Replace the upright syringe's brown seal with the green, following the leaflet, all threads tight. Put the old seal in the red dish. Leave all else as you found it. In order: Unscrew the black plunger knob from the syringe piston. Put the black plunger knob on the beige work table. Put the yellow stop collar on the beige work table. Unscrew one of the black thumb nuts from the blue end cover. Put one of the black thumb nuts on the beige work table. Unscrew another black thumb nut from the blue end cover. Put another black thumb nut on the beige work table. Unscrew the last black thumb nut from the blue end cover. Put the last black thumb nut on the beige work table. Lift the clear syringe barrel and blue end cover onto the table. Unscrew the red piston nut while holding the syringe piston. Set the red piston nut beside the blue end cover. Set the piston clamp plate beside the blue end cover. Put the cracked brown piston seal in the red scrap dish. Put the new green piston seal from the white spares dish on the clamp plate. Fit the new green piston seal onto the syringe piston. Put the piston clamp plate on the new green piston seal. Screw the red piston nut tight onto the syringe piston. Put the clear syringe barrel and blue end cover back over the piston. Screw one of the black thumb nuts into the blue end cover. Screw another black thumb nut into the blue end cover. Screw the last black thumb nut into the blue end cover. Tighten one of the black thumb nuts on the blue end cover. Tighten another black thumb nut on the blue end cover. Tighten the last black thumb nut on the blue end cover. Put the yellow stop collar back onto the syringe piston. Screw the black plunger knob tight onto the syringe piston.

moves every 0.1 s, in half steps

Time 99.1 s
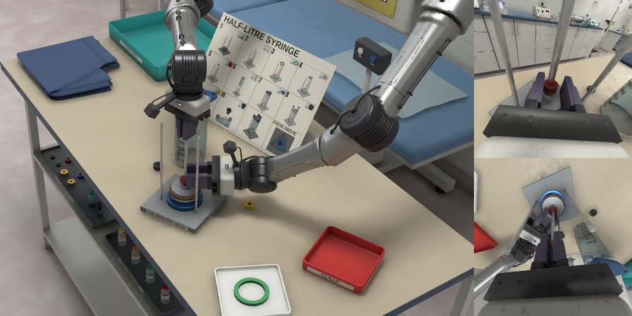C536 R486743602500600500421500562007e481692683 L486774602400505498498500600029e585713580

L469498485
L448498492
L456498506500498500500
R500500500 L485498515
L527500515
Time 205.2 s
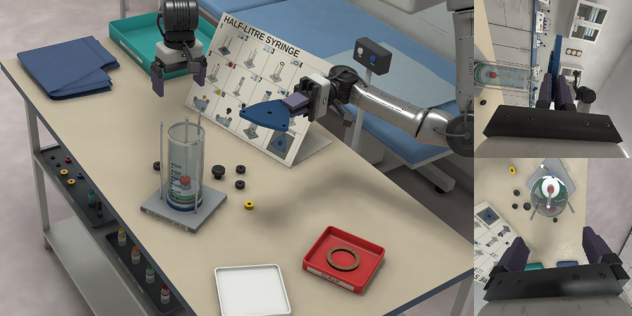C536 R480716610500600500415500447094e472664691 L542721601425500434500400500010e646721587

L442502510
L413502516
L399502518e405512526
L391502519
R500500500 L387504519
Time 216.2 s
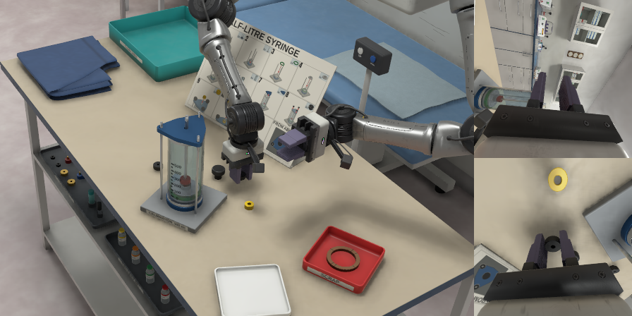C536 R520789622500600500415500447024e495702690 L540732577423500436500400500026e649713575

R502398500e456456512
R500392500e458456512
R500390500e460454508
R500390498e464454504
R500388498e468452501
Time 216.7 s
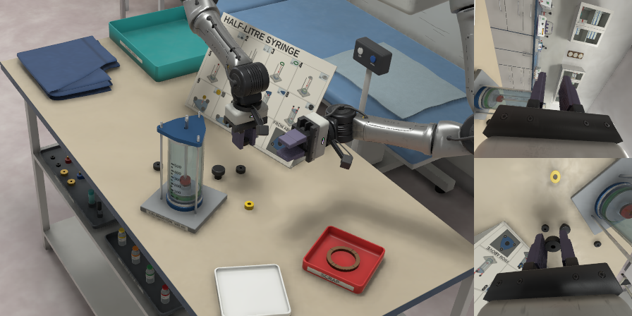C536 R521761622500600500415500447024e484690692 L540732577423500436500400500026e649713575

R498388496e470450497
R490392488
R479398477
R464412455
R449434436
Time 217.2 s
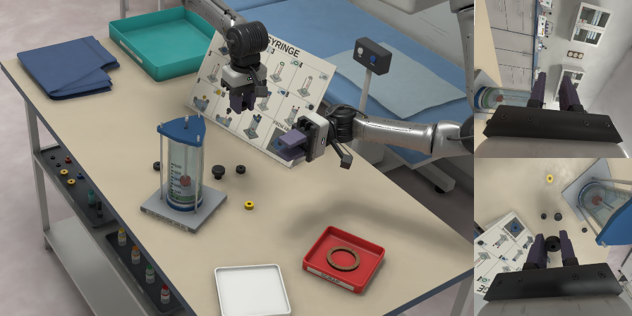C536 R517733619500600500415500447024e478677689 L540732577423500436500400500026e649713576

R437462425
R431484419
R428498417
R431502419
R441502432
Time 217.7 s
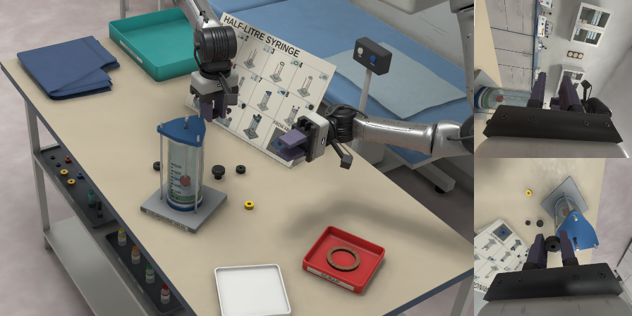C536 R499727596501600501415501447024e482672675 L540732577423500436500400500026e649713576

R456502450e518484459
R477502473
R492500490
hold
hold
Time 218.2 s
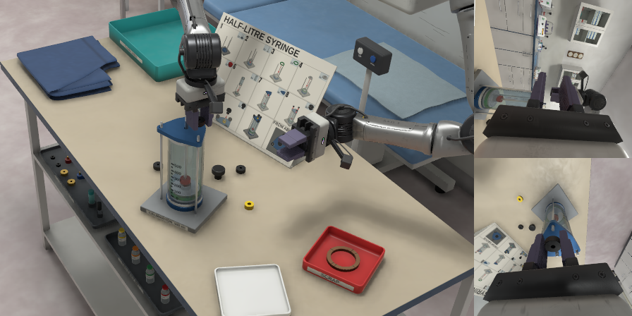C536 R493727589500600500415500447024e485669670 L540732577423500436500400500026e649713576

hold
hold
R500502500
R500502500
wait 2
R500512500
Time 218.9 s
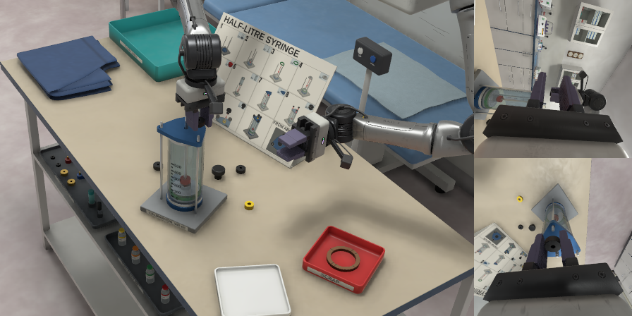C536 R493727589500600500415500447024e485670670 L540732577423500436500400500026e649713576

R500524502
R500530502
R500528500
R500526498
R500522500
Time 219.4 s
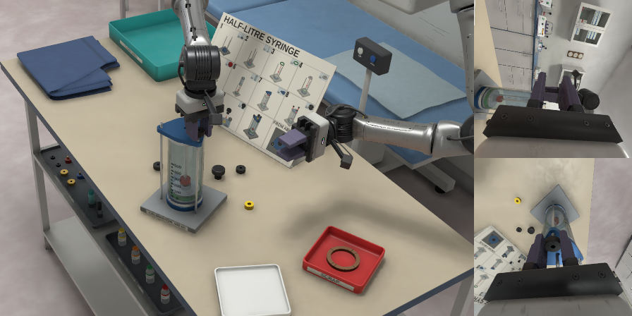C536 R493734589500600500415500447024e486673670 L540732577423500436500400500026e649713576

R500518500
R500516500
R500510500
hold
hold
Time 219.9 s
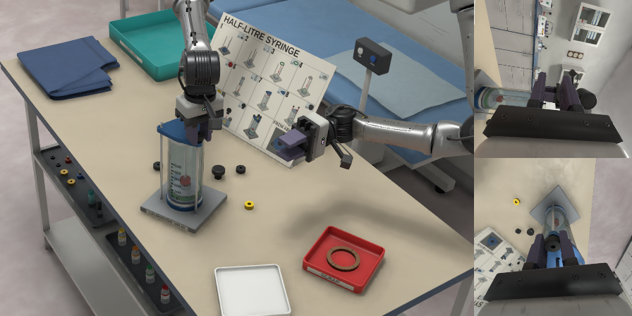C536 R493737589500600500415500447024e487674669 L540732577423500436500400500026e649713576

R500502502500546500500
R500502502500592500500
R502502502500614500500e504514504
R502502500500614500500
R502502500500614500500
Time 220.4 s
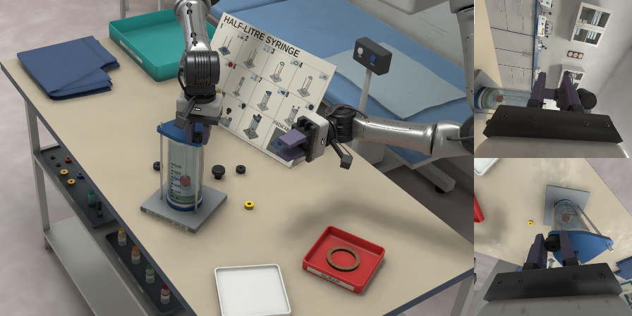C536 R493737589500600500402500517024e488677670 L540732577423500436500400500026e649714576

R502502500500616500500
R502502500500616500500e508516504
R502502500500606500510
R502502500500568500504
R498502500
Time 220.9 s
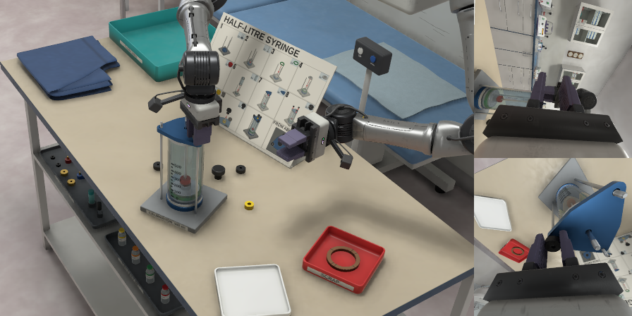C536 R493737589500600500455500589028e490681671 L540732577423500436500400500026e649713576

R484502497500504500500
R472498491
R479498487
R499498488
R532498505
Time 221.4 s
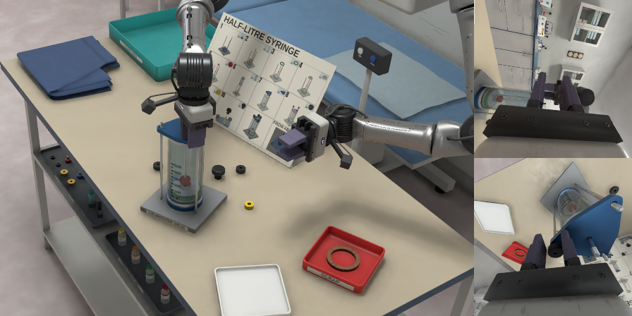C536 R490737587500600500455500589029e491681668 L540732577423500436500400500026e649713576

R553500522
R545500526
R511500518
R468500495
R443500478
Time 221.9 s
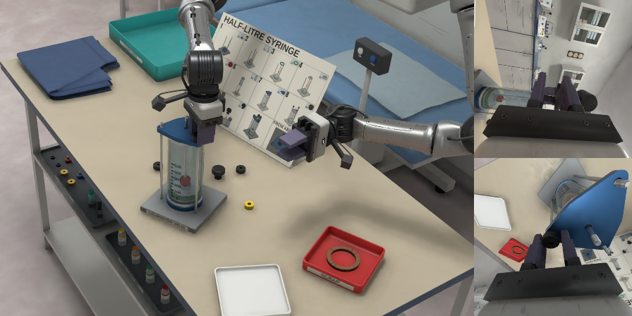C536 R493737590500600500455500589029e490683672 L540732577423500436500400500026e649713575

R457500474
R491500482
R532500505e498502504
R555500524e489510524
R545500526
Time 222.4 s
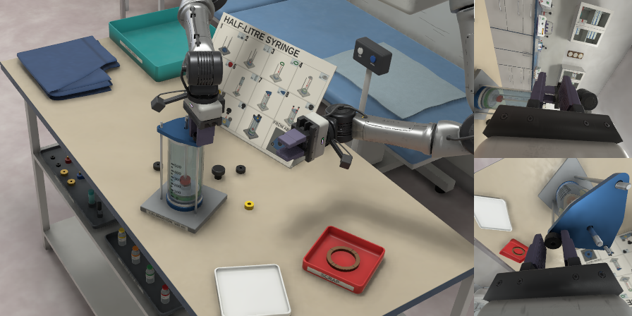C536 R496737590500600500455500589028e490682671 L540732577423500436500400500026e649713576

R511502518
R466500495
R443500478
R457500474
R489498482
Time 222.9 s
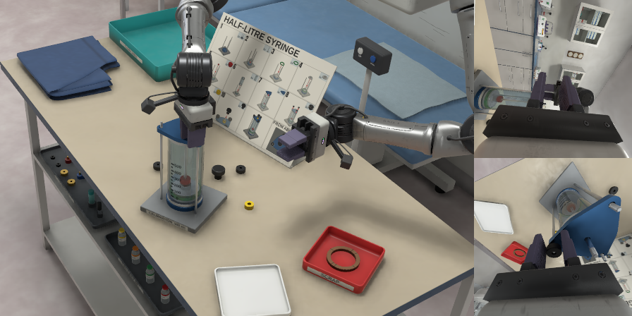C536 R490737587501600500455500589028e491681669 L540732577423500436500400500026e649713576

R532498503
R555500522
R543500526
R511502518
R468500495
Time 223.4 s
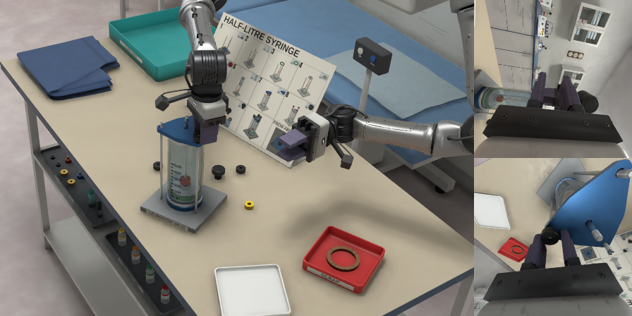C536 R497737592500600500455500589028e490683673 L540732577423500436500400500026e649713576

R445500478
R457500476
R491500482
R532500505e498502504
R555500522e489510522
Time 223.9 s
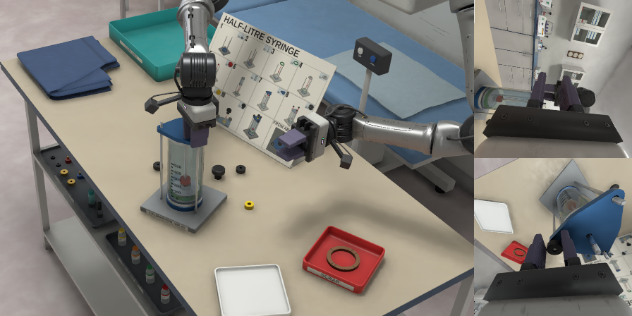C536 R493737589500600500455500589029e491681669 L540732577423500436500400500026e649713576

R545500526
R511502518
R468500495
R445500478
R457500476
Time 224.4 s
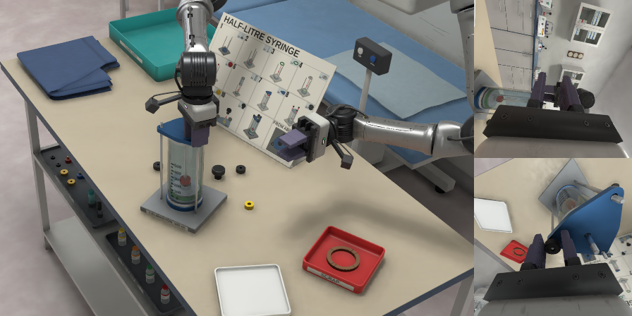C536 R490737588501600500455500589029e490681670 L540732577423500436500400500026e649714575

R489498482
R530498503
R555500522
R545500526
R513502517
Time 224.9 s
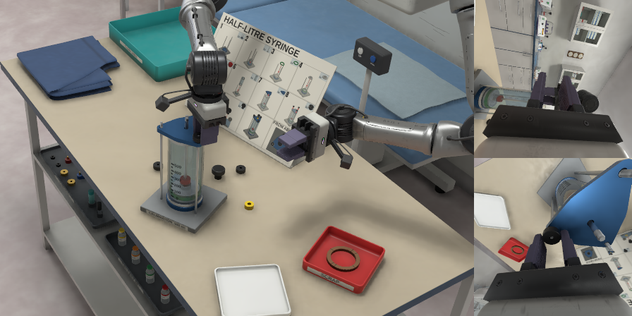C536 R497737591500600500455500589028e490683672 L540732577423500436500400500026e649714575

R484500499
R473500485
R479500487
hold
hold
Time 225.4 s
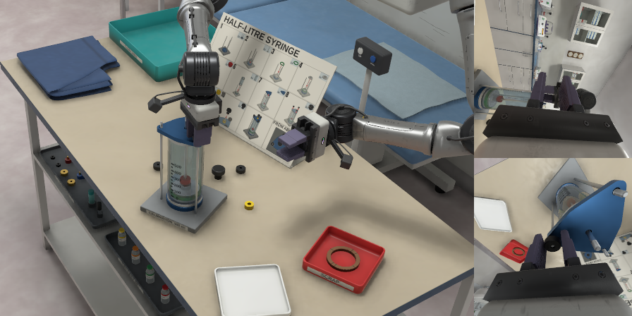C536 R493737590500600500455500589028e491682671 L540732577423500436500400500026e649714575

hold
R500474498500500500515
R502450504500496500500e482474505
R511440526500470500500
R524450551500442500500
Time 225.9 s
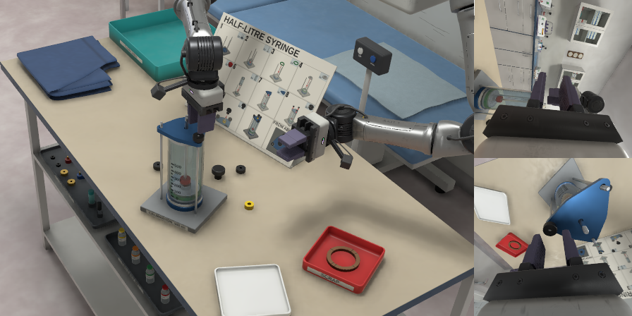C536 R494729591500600500448500585033e487678673 L540732576423500436500400500026e649713576

R539472574500418500500
R544490586500404500500
R546502592502396500500e463490570
R546506592502396500500
R548514590502398500500
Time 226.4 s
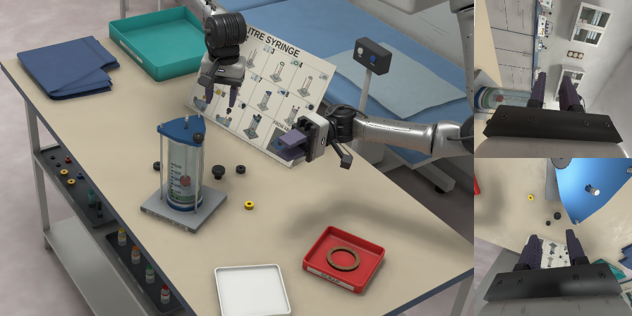C536 R506726615499600499400499509043e477676690 L540732577423500436500400500026e649713575

R548526590502402500500
R546548582502414498500
R541566568502432498500
R532584551500456500500
R526594537500474500500
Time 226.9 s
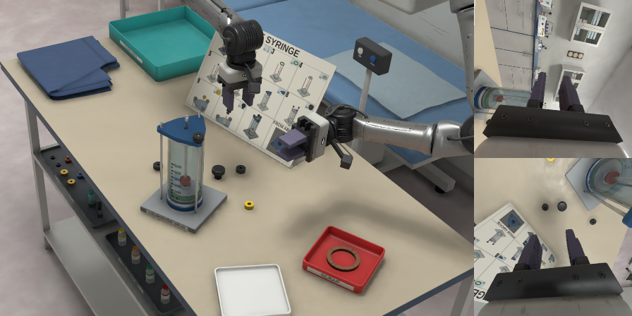C536 R516742633500600500413499450043e476680703 L540732577423500436500400500026e649713576

R521602525e520542511
R517604519e524542505
R515604515
R513604515500500500500
R510600512
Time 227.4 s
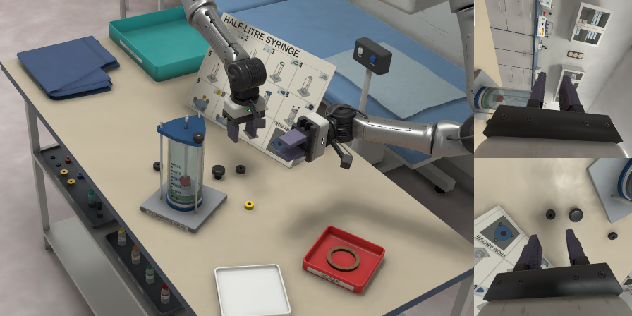C536 R520769638500600500415500447043e483692705 L540732577423500436500400500026e649713576

R508590506
R504574504
R502556502
R498530502
R498510500
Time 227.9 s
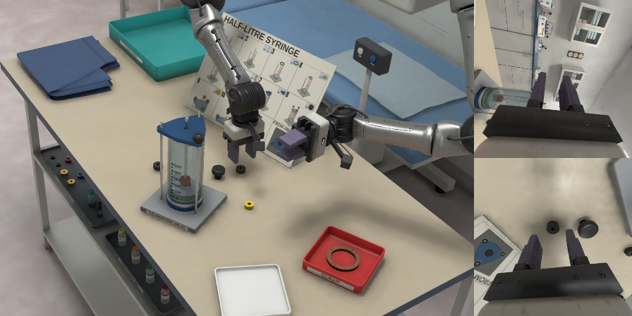C536 R521784639500600500415500447043e489700704 L540732577423500436500400500026e649713576

hold
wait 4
R500498500
hold
hold
hold
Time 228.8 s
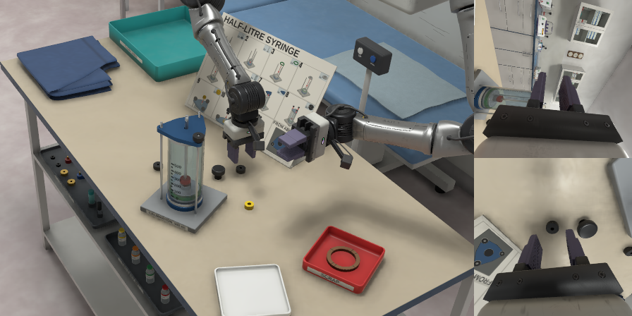C536 R521784638500600500415500447043e489700704 L540732577423500436500400500026e649713576

R502510500
R502524500
R502538500
R500544500e515514487
R500544500
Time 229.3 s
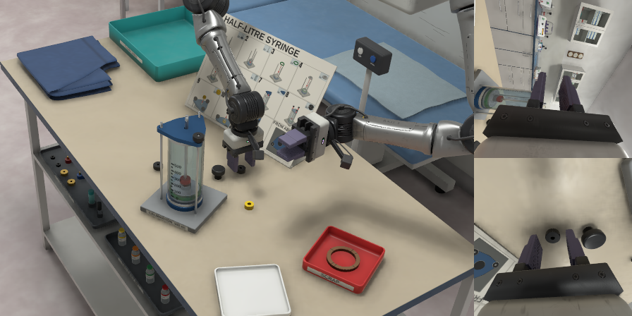C536 R521791638500600500415500448043e492703702 L540732577423500436500400500026e649713576

R500538500
R500524500
hold
hold
R502498500500500500469
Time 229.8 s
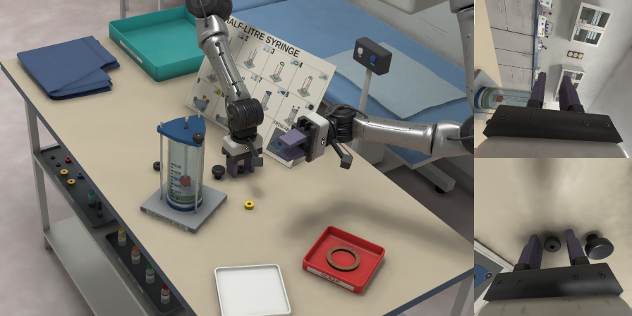C536 R521796638500600500415500447043e494705701 L540732577423500436500400500026e649713576

hold
R500500500
hold
hold
hold
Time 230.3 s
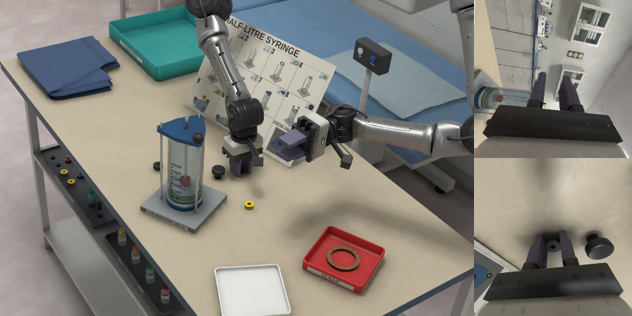C536 R521796638500600500415500447025e494705701 L540732577423500436500400500026e649713576

hold
hold
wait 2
R500474500
R500444500
R496420498
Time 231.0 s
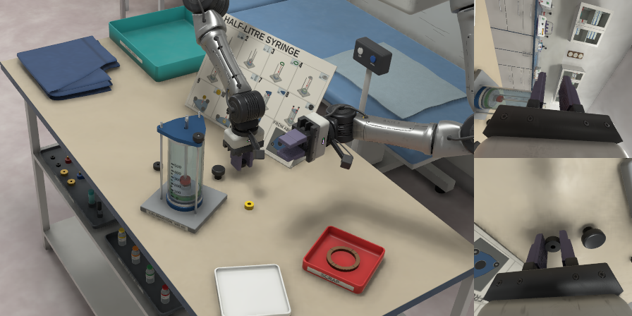C536 R521789638500600500415500447024e492703702 L540732577423500436500400500026e649713576

R494410496
R492400492e460454506
R490394488e460448500
R485390487
R487390487
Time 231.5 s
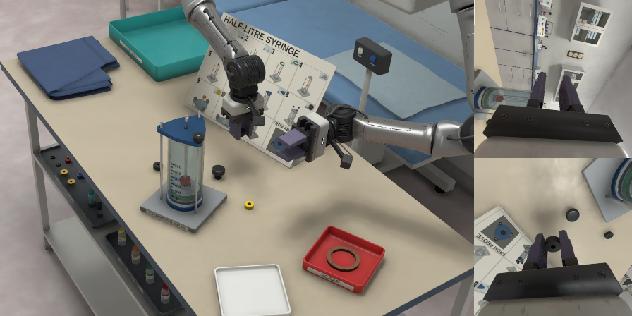C536 R519764636500600500415499447024e482691704 L540732577423500436500400500026e649713576

R487390487
R485390483
R475394479
R465400471
R448416460e477444481
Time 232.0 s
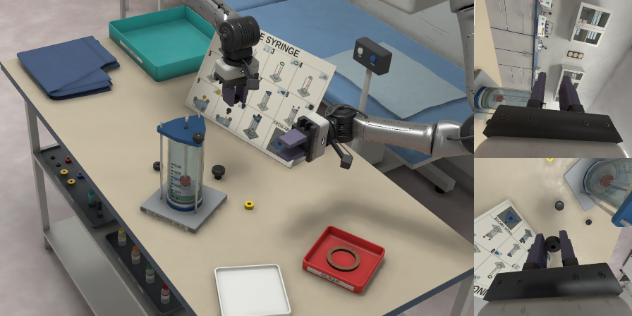C536 R512734630500600500415500447024e475678702 L540732577423500436500400500026e649713576

R432434451
R418458443
R411478440
R409494438
R407500436
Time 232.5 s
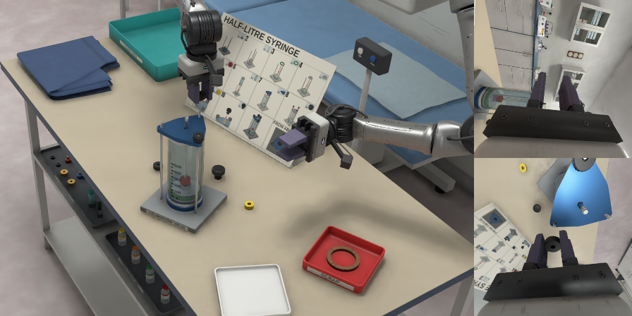C536 R490727615500600500415501447024e473669695 L540732577423500436500400500026e649713576

R407502438
R411502440
R426502449
R446502462
R471502481e507492478
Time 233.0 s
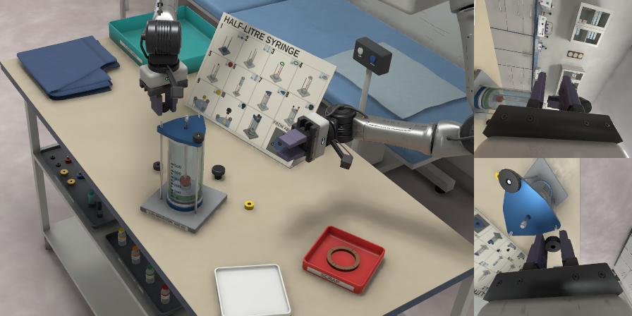C536 R472727602500600500415501447024e477667683 L540732577423500436500400500026e649713576

Re500490492
hold
hold
hold
hold
R500512498
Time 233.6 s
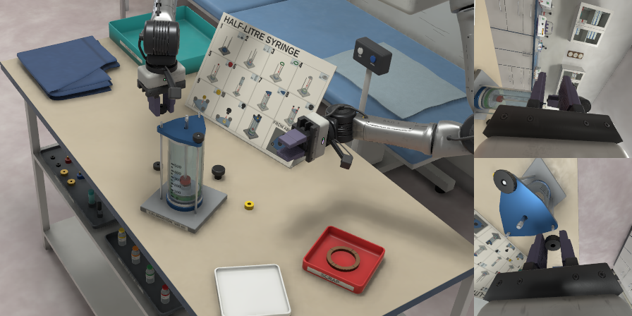C536 R471727602500600500415500447024e477666682 L540732577423500436500400500026e649713576

R500524498
R502528498
R500526500
R500522500
R500522500
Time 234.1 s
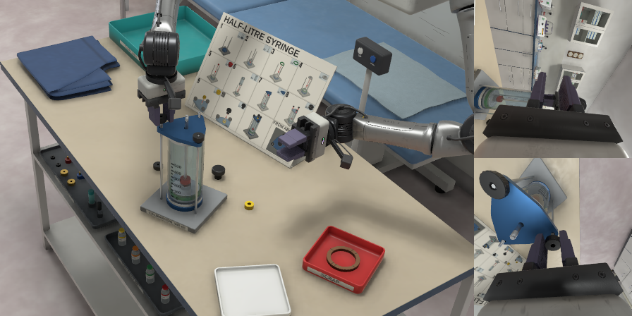C536 R471734601500600500415500447024e478669681 L540732577423500436500400500026e649713576

R500518500
R500516500
hold
hold
hold
R500502500500546500500
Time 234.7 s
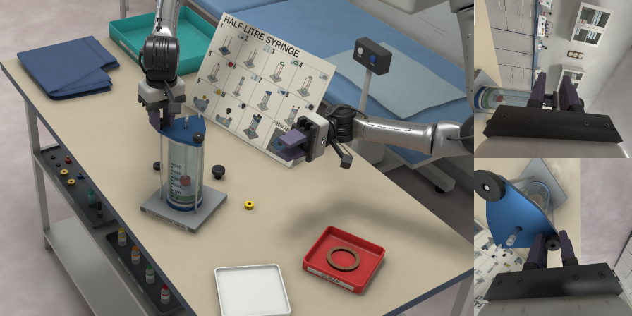C536 R471736601500600500415500447024e479671680 L540732577423500436500400500026e649713576

R500502500500592500500
R500502500500612500500
R500502500500614500500e504510502
R500502500500616500500
R500502500500616500500
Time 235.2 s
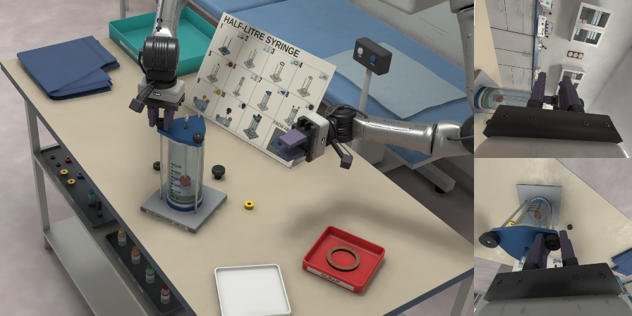C536 R471736601500600500407500537024e480674681 L540732577423500436500400500026e649713576

R500502500500614500500
R502502500500606500510e504510500
R502502500500568500504
R502502500500526500500
hold
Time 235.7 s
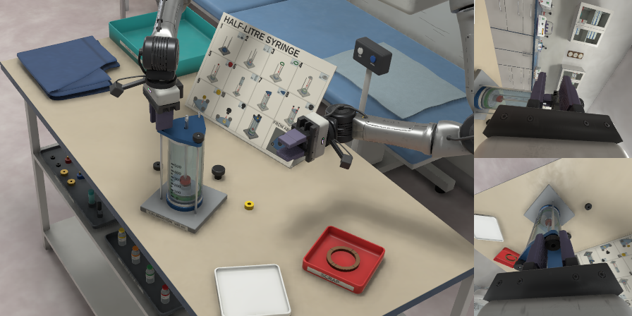C536 R471736601500600500455500589027e481676681 L540732577423500436500400500026e649713576

hold
hold
R496500498
R482502497
R472504493
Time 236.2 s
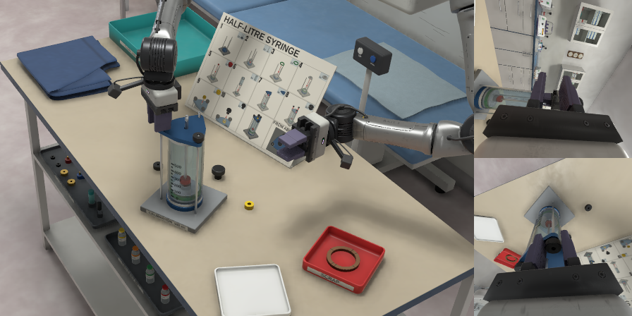C536 R469737601501600500455500589028e481676681 L540732577423500436500400500026e649713576

R479502487
R499502488
R532500505
R555500522
R545500524
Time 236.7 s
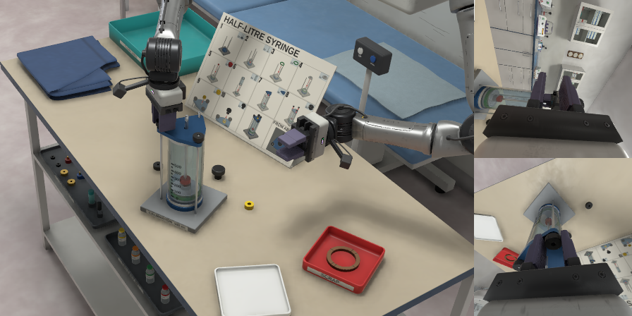C536 R474737602500600500454500589028e481677682 L540732577423500436500400500026e649713576

R513500515
R470500495
R445500480500502500500
R459500474
R491498482
